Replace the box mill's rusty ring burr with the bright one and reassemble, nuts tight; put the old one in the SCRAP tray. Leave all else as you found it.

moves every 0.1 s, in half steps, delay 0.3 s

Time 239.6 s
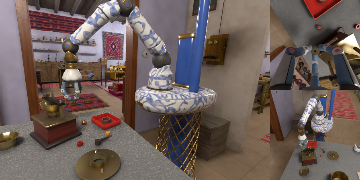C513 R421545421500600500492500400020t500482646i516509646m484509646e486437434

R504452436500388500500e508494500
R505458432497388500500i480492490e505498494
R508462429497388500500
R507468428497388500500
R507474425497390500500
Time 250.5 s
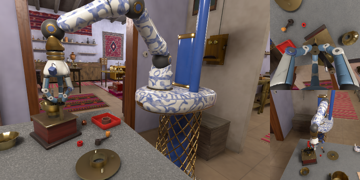C513 R425538383500600500408500539020t500483645i515509646m484509646e495446408

R499506499501614499500t499511495
R499506499501616499500t499511495
R499506499503616500500t499511495m523488485
R500504500503616500500t499511495e512522473
R499506501501614499500t499511495
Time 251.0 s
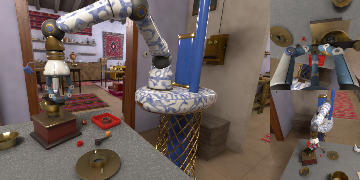C513 R424538383500600500491500600020t500483645i515510646m484510646e499451402

R499506501501616499500t499511495
R500504500501616499500t499511495
R500506500501608499500t499508497i486495494m518490490
R500506500501570499500t500503499i495498498m506497497e509518484
R500506500500528500500t500499500i500501500m499500500
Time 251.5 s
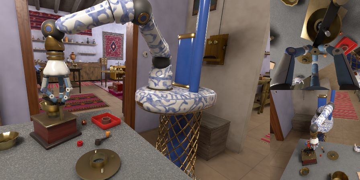C513 R424538383500600500584500554020t500483645i515510646m484510646e502456396

R500506500500506500500t500499500i501501500m499501500
Rt500498500i501501500m499500500
Rt500498500i501501500m498501500
Rt500495500i503502500m495502500
Rt500495501i504502500
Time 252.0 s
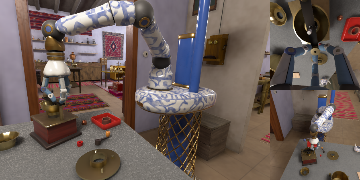C513 R424539383500600500597500524025t500481646i518511646m482511647e503458394

hold
R500500500500482500500t500498501
R500494500500436500500
R501492501499400501500t500499500
R503498500499386501500
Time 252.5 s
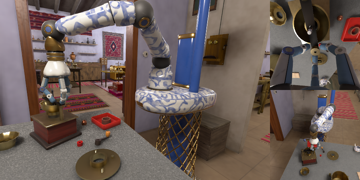C513 R424539383500600500596500529035t500475646i522513646m478513647e502458394

R501500499499384501500
R500500500499384501500
R499502501497382500500
R500502500499382499500e490486520
R500502500499384501500
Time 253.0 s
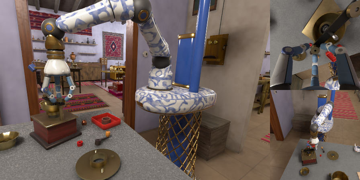C513 R425537383500600500524500597036t500474646i522513646m478513647e500451400

R501502501499384501500
R501500501497382500500
R500502500499384499500
R500502500497384500500
R500502500497384500500
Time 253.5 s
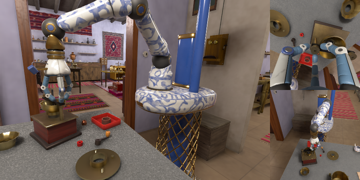C513 R425537383500600500424500565036t500474646i522513646m477513647e497447406

R499502501499382501500
R500502500499384501500e490492520
R500502500497384500500
R500500500499384499500
R499500501500384500500
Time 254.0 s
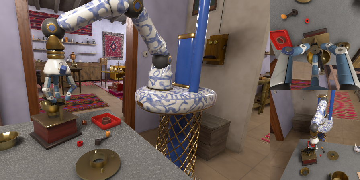C513 R424538383500600500408500462036t500474646i522513646m477513647e493444413

R500502500499384501500
R503504500497384500500
R501502501497384500500
R500502500497382500500e488496519
R500502500497384500500
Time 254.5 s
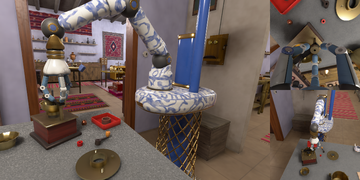C513 R425538383500600500492500400036t500474646i522513646m477513647e488443420

R500502500499384501500
R499500501499384501500
R500500500499382501500
R500502500497384500500
R500502500497384500500t500504500i497498500m505497500
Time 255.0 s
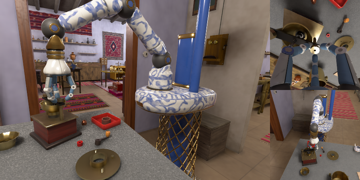C513 R424537383500600500585500448036t500474646i522513646m477513647e484442426

R499502501497384500500t500505500i496498500
R501502501499402501500t500505500i496498500m505497499
R501502501499446501500t500505500i496498500m505497499
R500502500500484500500t500505500i496498500m505497500
Rt500499500i496498500m500501500
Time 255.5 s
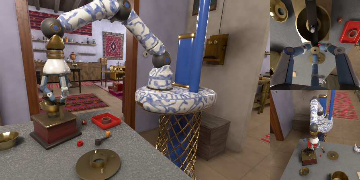C513 R424537383500600500588500548027t500479646i519511646m482510647e480443432

Rt500502499i498498499m503498498
R501502501500504500500t500509496i491494495m511494494
R500502500500508500500t500513494i486491492m516491491
R500502500500528500500i487492493m515492492
R500502500500570500500
